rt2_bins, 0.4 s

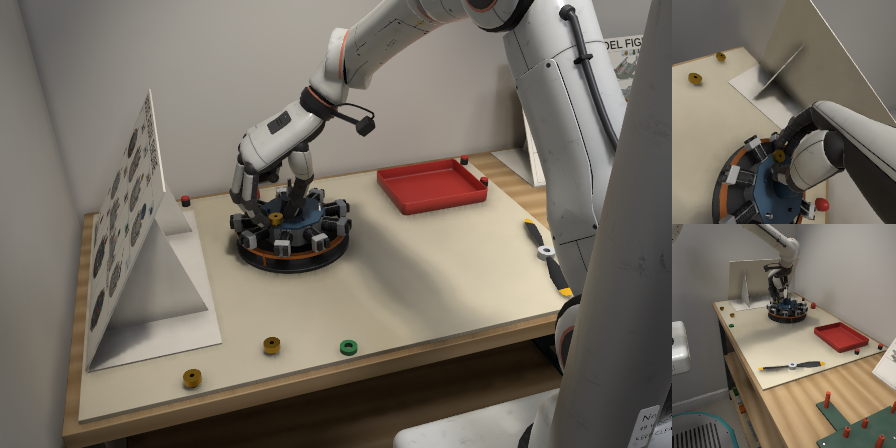R 662 212 101, 15 0 -99, -2 100 0, 27, tips 22 44 176, 34 93 178, 9 92 178, -14 57 93, -30 56 84. Base. Camera -248 370 628, 82 -24 -52, -29 -96 -2

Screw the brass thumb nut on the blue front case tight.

0 127 128 128 127 135 162 197 128 125 129 128 127 128 128 129 128 128 128 129 128 128 129 128 128 128
